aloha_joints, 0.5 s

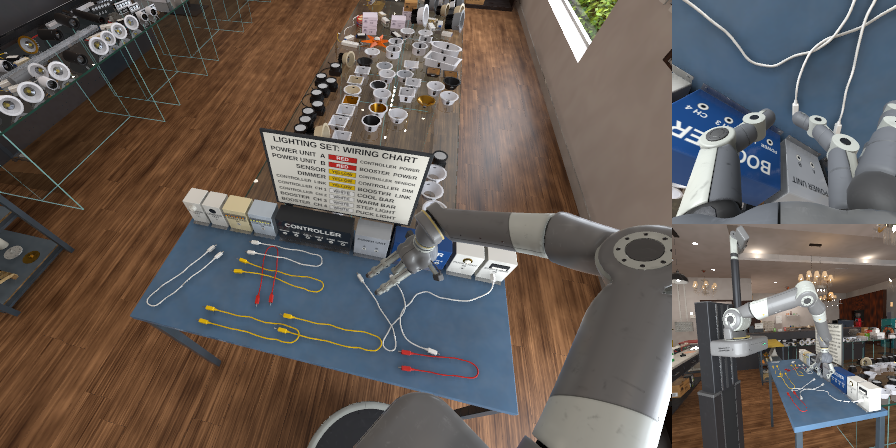R joints -6 70 50 98 -84 55 -87, 462 393 85, -2 5 -100, -95 32 3, 23, tips 0 -24 176, 30 125 157, 0 22 178, -30 125 157. Torso joints 929. Base. Head 48 54. Camera -12 212 969, 39 44 -81, 75 -67 0
[-0.102, 1.220, 0.877, 1.711, -1.458, 0.957, -1.525, 0.15, 0.000, -0.024, 0.176, 0.030, 0.125, 0.157, 0.000, 0.022, 0.178, -0.030, 0.125, 0.157, 0.929, 0.000, 0.000, 0.000, 0.843, 0.943]

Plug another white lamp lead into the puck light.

[-0.220, 1.225, 0.833, 1.702, -1.527, 0.940, -1.443, 0.15, 0.000, -0.025, 0.176, 0.030, 0.125, 0.157, 0.000, 0.022, 0.178, -0.030, 0.125, 0.156, 0.929, 0.000, 0.000, 0.000, 0.842, 0.943]
